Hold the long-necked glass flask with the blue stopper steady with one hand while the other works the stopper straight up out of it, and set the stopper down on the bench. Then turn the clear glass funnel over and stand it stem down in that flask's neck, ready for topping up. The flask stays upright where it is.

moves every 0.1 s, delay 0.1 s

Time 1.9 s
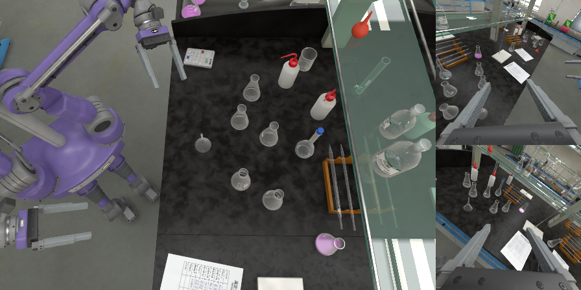C569 R418682268585550519540464416080e298661334 L467665358532553421424465446080e367661350

hold
R508503504501499500500 L506502501501501503500
R521508511502497499496 L516504503501502507500
R533512517504495499500 L528508505503502512500
R539514521504494499497 L537512507504501515500
R541516522504495499500 L543515508505500515500
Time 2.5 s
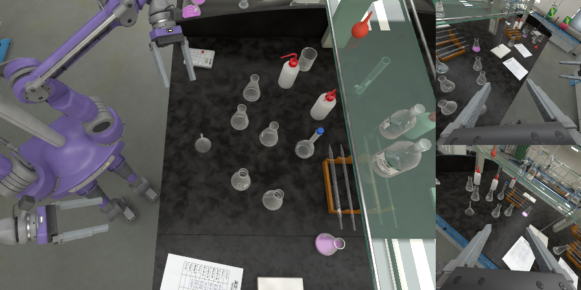C569 R428686274584548526544467417073e298660328 L476668360522559423427457446080e374658356

R542516522505496499500 L545516509507499513497
R542516522505496499500 L546518509507497510500
R542516521505497499495 L546521508506496506495
R541515521505498499500 L545523508506495502500
R541515521505499499500 L545524508505495499497
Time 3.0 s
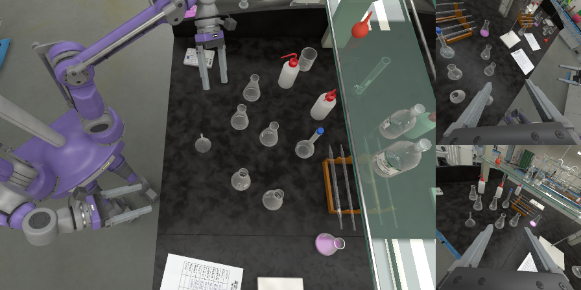C569 R452695286583543536550474417068e307657313 L501678364512571431439450438075e399659370

R541516521505499500500 L544526508504495496500
R542516521505499500495 L544527507504495494497
R542516521505500500500 L544529506504495491500
R542516521505501500500 L543530506503495489496
R542515521505501500500 L541530507503495487500
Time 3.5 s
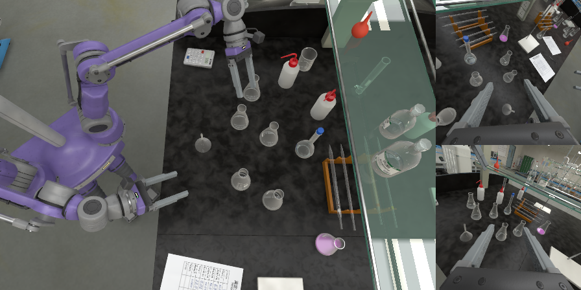C569 R475704298582539541551482416063e325657303 L526693368526574438440462429065e412663375

R542515521505501499495 L540531506503495485496
R542516520505502499500 L541532506502495485500
R542516520505502500500 L541533506502495485497
R542516520505502500500 L540533506503495485500
R542516520505502500496 L539532506503495486496
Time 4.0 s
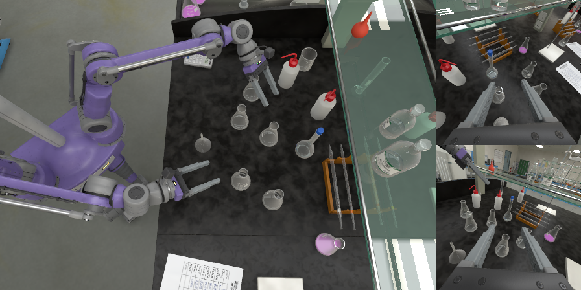C569 R499712309584535542548490413058e346663300 L549711371551566444439481423058e417665375

R542515520505502500500 L539531506503495487500
R541516520505502500500 L539532505503496487500
R539517521505501500500 L536532500502499489500
R537517520504500500500 L532531495501503492500
R531515517503498500500 L526526491501506496500
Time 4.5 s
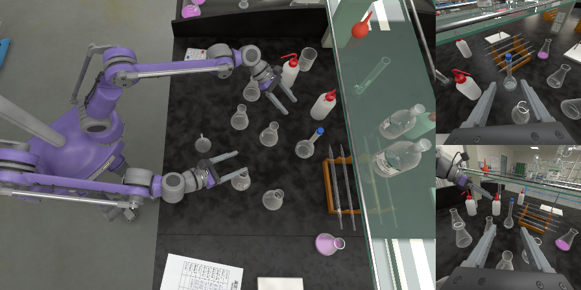C569 R522722321585531543546498411054e367674301 L570729373567555450441499419054e428672377

R524514514502496499497 L517520489500508499497
R514509509 L508512492499506500500
R504503503500498500500 L502505497
R499500500500499500500
hold
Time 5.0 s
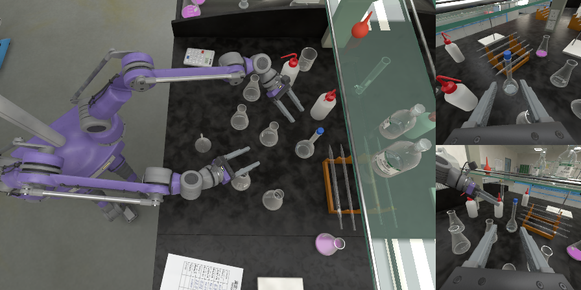C569 R531727326583529548550500413051e378684302 L576737369563553443434500425051e438681379

hold
L501500500
R500500500
hold
hold
L506505494
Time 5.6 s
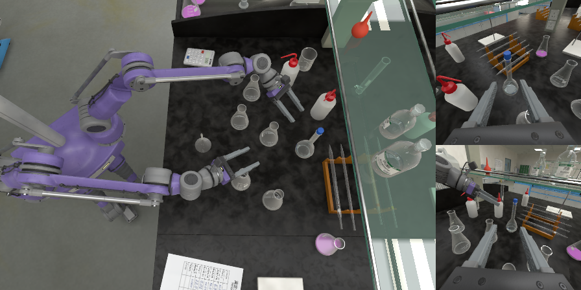C569 R531727326583529548550500413051e378684302 L576737369563553444434500425051e438681379

L513512488
L520517482
L523520478500500500497
L523520479
L521519481
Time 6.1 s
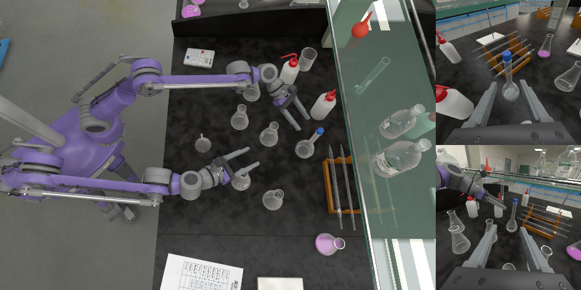C569 R531727326583529548550500413051e378684302 L584744361563553443434499425051e445688378

L519516482500500500495
L518515484500500500492
L516514486
L514511488
L508506493
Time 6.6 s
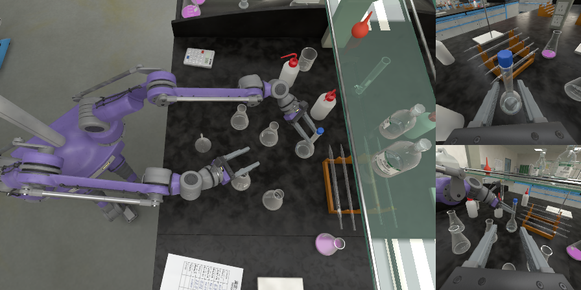C569 R531727326583529548550500413051e378684302 L595753352563553443433499425040e454700376

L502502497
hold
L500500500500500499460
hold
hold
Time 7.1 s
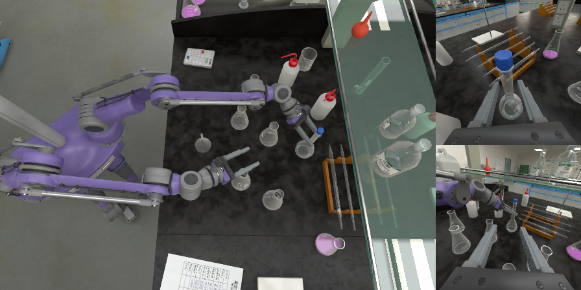C569 R531727326583529548550500413051e378684302 L597754350563553443433500425039e455703375

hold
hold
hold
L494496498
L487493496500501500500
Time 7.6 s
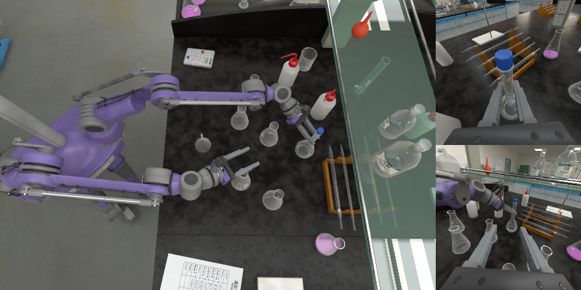C569 R531727326583529548550500413051e378684302 L597755350564552443434500425022e455703375

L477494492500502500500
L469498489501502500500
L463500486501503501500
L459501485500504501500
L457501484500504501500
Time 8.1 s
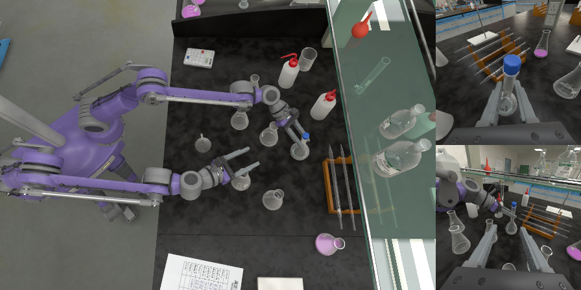C569 R531727326583529548550500413051e378684302 L583753345562553442431501427027e446689372

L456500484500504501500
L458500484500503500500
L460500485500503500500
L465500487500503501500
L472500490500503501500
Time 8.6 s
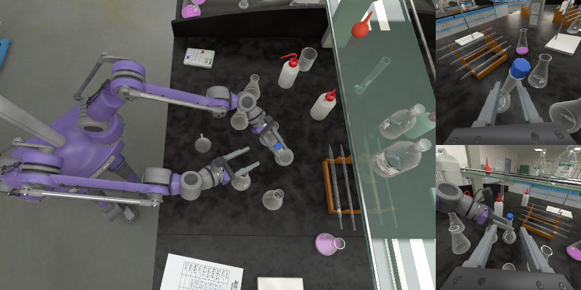C569 R531727326583529548550500413051e378684302 L560753337558553438427501432032e432675368

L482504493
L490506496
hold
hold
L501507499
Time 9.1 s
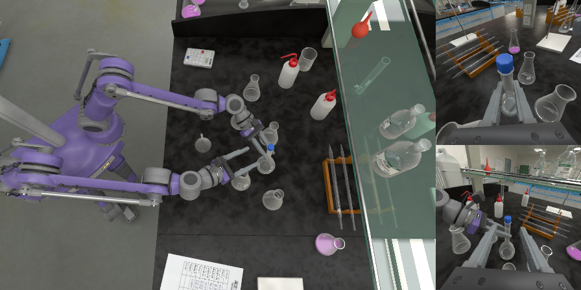C569 R530726326583529548550500413051e378684302 L550753334558552437426502433021e426671367

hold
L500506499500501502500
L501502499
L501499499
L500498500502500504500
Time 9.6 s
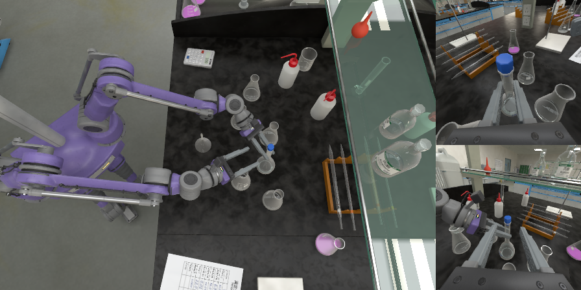C569 R530727326583529548550500413051e378684302 L550753334557552437425502434021e426671367

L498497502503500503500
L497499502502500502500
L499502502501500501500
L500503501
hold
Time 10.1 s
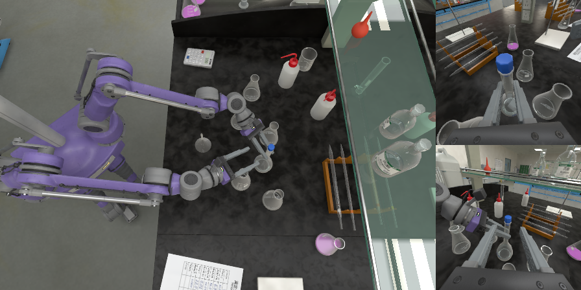C569 R531727326583529548550500413051e378684302 L549753334554557438425500434021e425670367

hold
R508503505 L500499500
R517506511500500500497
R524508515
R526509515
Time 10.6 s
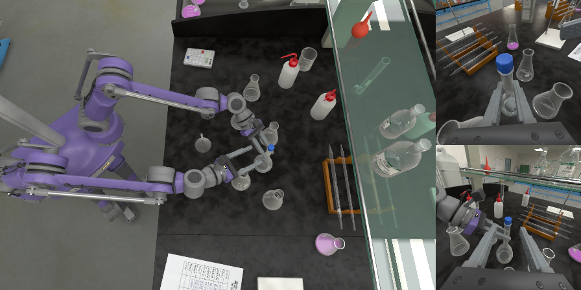C569 R534728328583529548550500413051e381688303 L549753334554557439425500434021e425670367

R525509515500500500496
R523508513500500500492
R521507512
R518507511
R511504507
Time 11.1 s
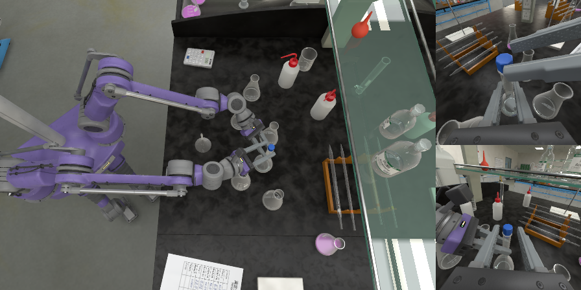C569 R548732336582530548550500414040e393704307 L549753334554557438425500434021e425670367

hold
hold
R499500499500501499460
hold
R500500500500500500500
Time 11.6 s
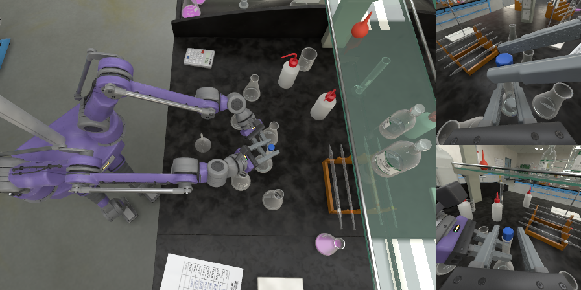C569 R551734337583529548550500413040e395709308 L549753334554557438425500434021e425670367

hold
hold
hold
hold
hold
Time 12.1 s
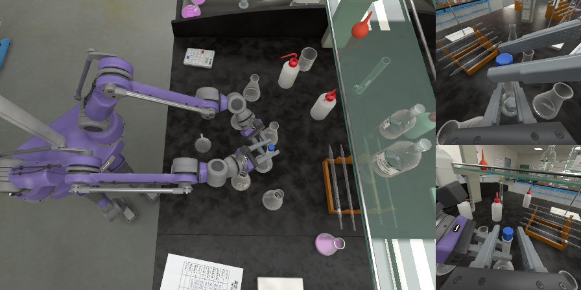C569 R551734337583529548550500413032e395709308 L549753334554557438425500434021e425670367

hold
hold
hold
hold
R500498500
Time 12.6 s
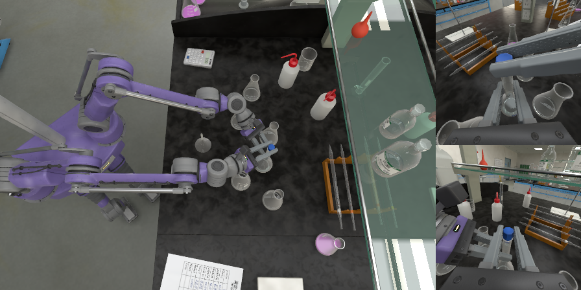C569 R551734338583529548550500413023e395709308 L549753334554557438425500434021e425670367

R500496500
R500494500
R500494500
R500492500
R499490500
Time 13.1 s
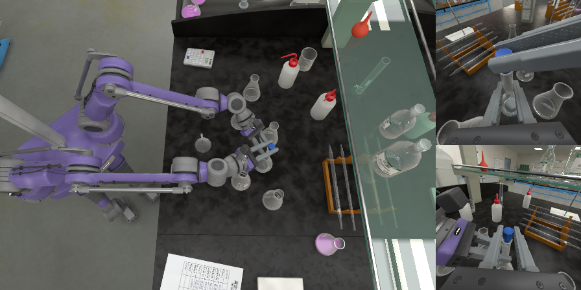C569 R551731337583529548550500413023e395709308 L549753334554557438425500434021e425670367

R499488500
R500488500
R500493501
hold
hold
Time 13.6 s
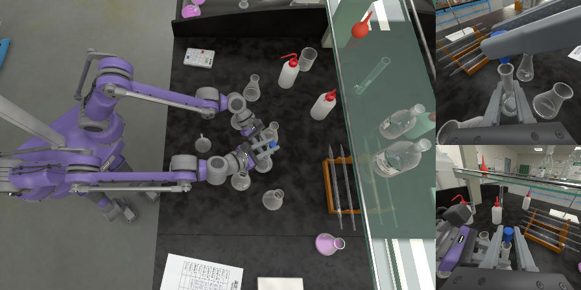C569 R551726338583529548550500413023e395709308 L549753334554557438425500434021e425670367

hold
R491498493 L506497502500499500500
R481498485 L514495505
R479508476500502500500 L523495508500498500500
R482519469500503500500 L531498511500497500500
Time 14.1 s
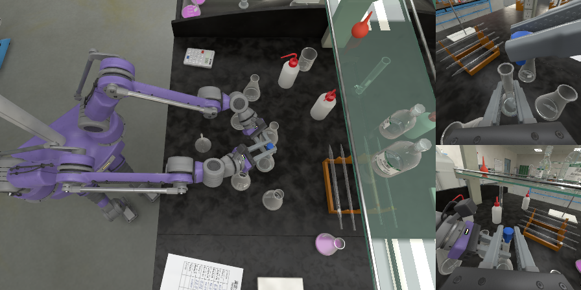C569 R547726334583529547550500413023e391701306 L552752335554557439425500433021e427671367

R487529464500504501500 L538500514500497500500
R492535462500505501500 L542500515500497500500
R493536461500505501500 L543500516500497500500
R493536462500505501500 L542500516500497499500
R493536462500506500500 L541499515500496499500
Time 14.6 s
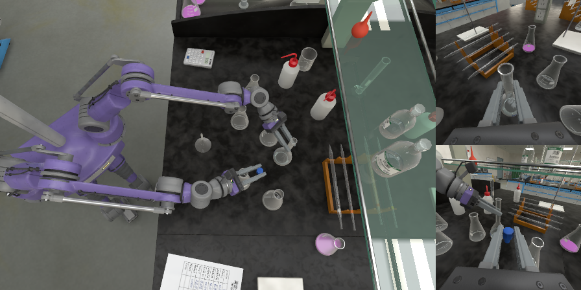C569 R540741315587529540542500409023e386695299 L573752342557558442429500430021e440682370

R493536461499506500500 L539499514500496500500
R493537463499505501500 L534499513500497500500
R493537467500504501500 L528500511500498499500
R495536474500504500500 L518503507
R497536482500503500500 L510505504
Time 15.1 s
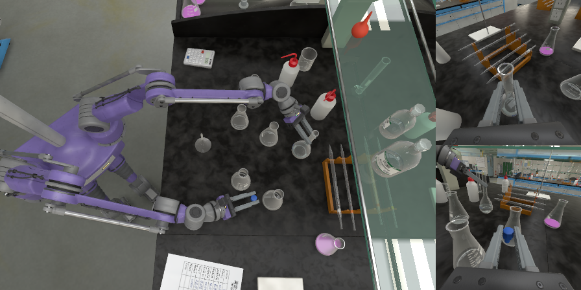C569 R536762294590529532533500406023e388700292 L593752350560558445433500426021e453699375

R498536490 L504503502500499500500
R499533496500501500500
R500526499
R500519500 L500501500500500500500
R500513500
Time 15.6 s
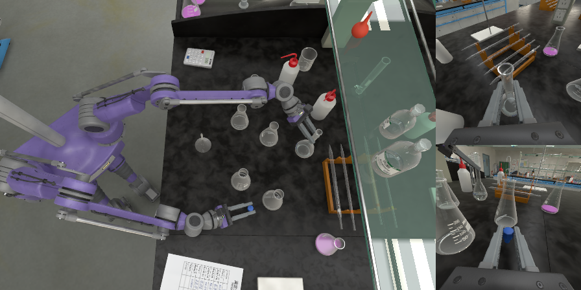C569 R535780289592528529530500405023e392710290 L596753351561557445433500425021e455703375

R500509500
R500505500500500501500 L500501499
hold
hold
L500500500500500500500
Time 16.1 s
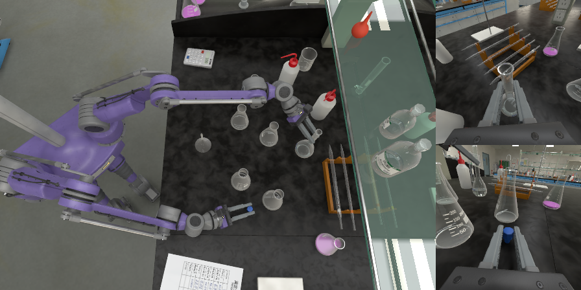C569 R535784289591529529530500405023e393713290 L596753351561557445434500425021e455703375

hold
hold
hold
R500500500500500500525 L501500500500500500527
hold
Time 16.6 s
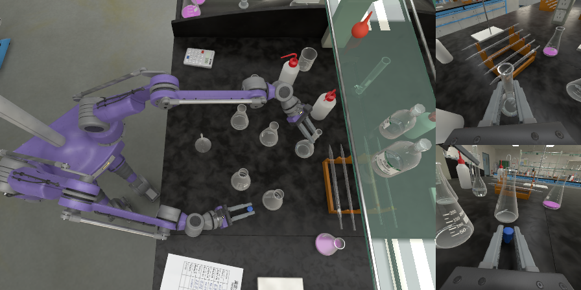C569 R535784289591529529530500405023e393713290 L596753351561557445434500425021e455703375

hold
R500500500
L499500500
R492496498 L494494504
R482490495 L488487510
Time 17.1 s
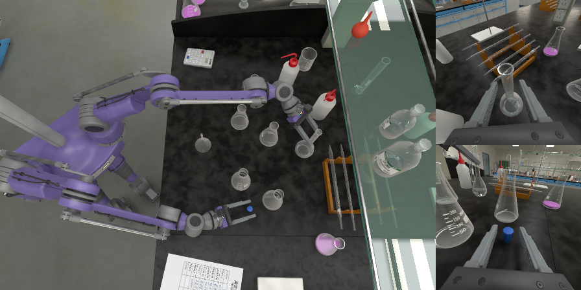C569 R535784289591529529530500405048e393713290 L596753351561557445434500425048e455703375

R473483490499500501500 L480480514500498498500
R467480487498499503500 L475477514500495495500
R463478485497499506500 L471481509498490490500
R461476482497499509500 L467487503497486486500
R460475481497499512500 L462490499496482483500
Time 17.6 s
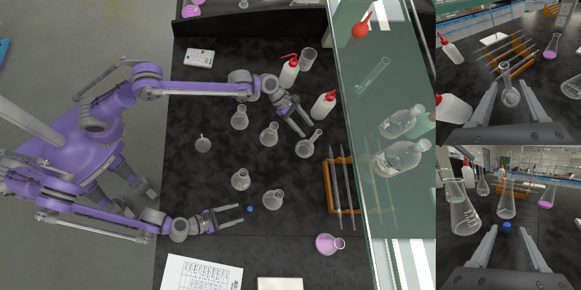C569 R519775283590534528530499405048e384696287 L585744357570551450440504420048e442684374

R459475479496499512500 L459490498496478481500
R459475479496499512500 L454491498495477481500
R459476479496500513500 L451491499494476482500
R463478482496501513500 L455492499493478485500
R468481484497502511500 L460493499494481489500
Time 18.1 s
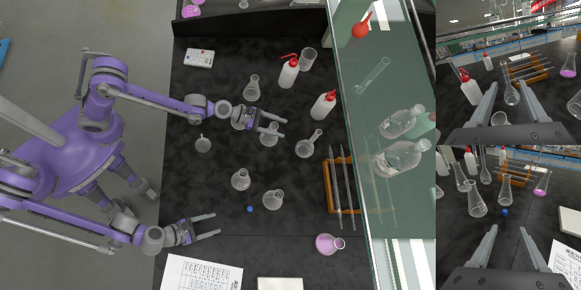C569 R496761272579556526531500405048e365676288 L561738356597518482480510403048e420668365

R470482484498502510500 L463495499494483491500
R465479482497502512500 L458497499493481492500
R460476480496503514500 L451498498492478493500
R458475479496504514500 L447502498492477496500
R460476480496504514500 L447505498492477499500
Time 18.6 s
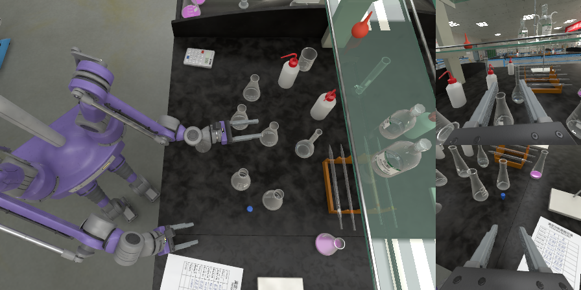C569 R477749262565574519527501404048e349666292 L536736356598500518518497402048e411664359

R465479482496504513500 L447509498493476502500
R472483485497503511500 L447513497494476504500
R485491492 L447516497496475506500
R496498497 L448519497497475507500
L449522496498474509500
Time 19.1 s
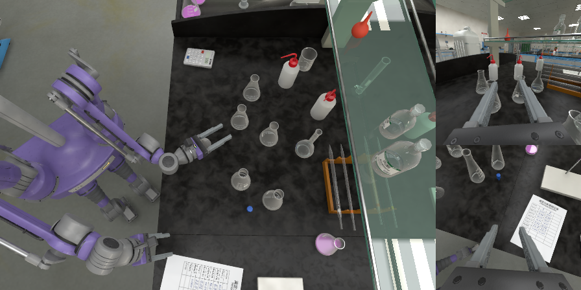C569 R460739254549586511522500402048e340662295 L505741356581508558559488420048e404663353

L452523496499474510500
L461520496500478509500
L472515497501484507500
L486509498501491504500
L497503498500496501500
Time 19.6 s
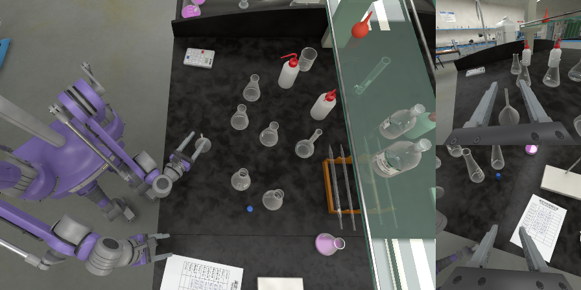C569 R460739254549586511522500402048e340662295 L481752355549519585587499450048e407667345

hold
hold
hold
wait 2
L501500499
hold
